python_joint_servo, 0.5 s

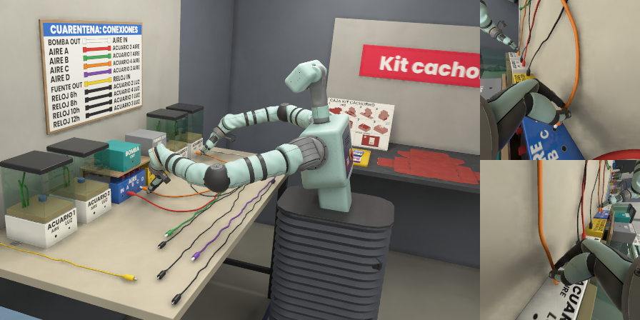R joints 83 68 -79 76 125 -38 -85, 689 -284 850, 66 -14 -74, 1 98 -18, 0, tips 14 31 104, 14 46 105, 5 38 53. L joints 69 57 -48 73 110 -66 -63, 675 253 841, 52 14 -84, 1 98 18, 0, tips 14 -31 104, 14 -46 106, 5 -38 54. Torso joints 165. Base. Camera -145 1677 1501, 29 -91 -30, -94 -33 7
right.servo_j([1.449, 1.188, -1.373, 1.330, 2.186, -0.663, -1.481])
right.gripper.move(0.000)
right.move_thumb(0.014, 0.031, 0.104)
right.move_index(0.014, 0.046, 0.105)
right.move_middle(0.005, 0.038, 0.053)
left.servo_j([1.208, 0.998, -0.835, 1.281, 1.925, -1.160, -1.106])
left.gripper.move(0.000)
left.move_thumb(0.014, -0.031, 0.104)
left.move_index(0.014, -0.046, 0.106)
left.move_middle(0.005, -0.038, 0.054)
torso.move(0.165)
base.move(0.000, 0.000, 0.000)

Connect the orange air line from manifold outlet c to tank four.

right.servo_j([1.448, 1.184, -1.370, 1.322, 2.188, -0.663, -1.486])
right.move_thumb(0.014, 0.044, 0.100)
right.move_index(0.017, 0.033, 0.100)
left.servo_j([1.227, 0.966, -0.833, 1.219, 1.934, -1.173, -1.136])
left.move_thumb(0.014, -0.038, 0.102)
left.move_index(0.015, -0.038, 0.103)
